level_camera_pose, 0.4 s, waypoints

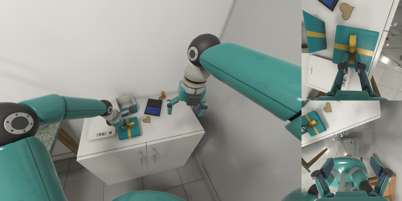R 125 348 278, 0 100 0, 100 0 -7, 96. L -161 604 388, 17 95 24, 39 16 -90, 16. Camera 700, 0 71 70, 100 0 0
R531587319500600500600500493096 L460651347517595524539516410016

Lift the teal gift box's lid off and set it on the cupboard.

L460660346518596524538516409009
